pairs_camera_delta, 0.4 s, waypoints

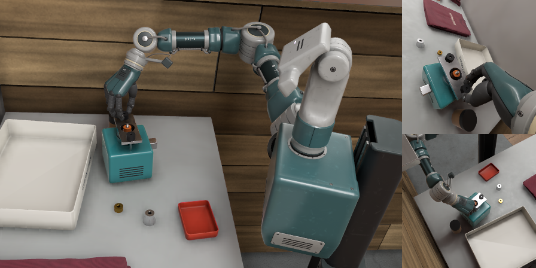R -230 -62 1363, -10 81 58, -59 42 -69, 22, tips 15 24 124, 24 60 126, 7 61 126, -10 40 66, -22 39 60. Base. Camera 953, 11 -80 -59

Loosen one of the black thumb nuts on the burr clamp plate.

position x=+0 y=+0 z=+0 grip=-19 thumb thumb_x=+1 thumb_y=+18 thumb_z=-5 index index_x=-2 index_y=-12 index_z=-3 middle middle_x=-1 middle_y=-10 middle_z=-4 ring ring_x=+0 ring_y=+0 ring_z=-3 little little_x=+1 little_y=+0 little_z=-3 | base forward=+0 left=+0 turn_left=+0.0
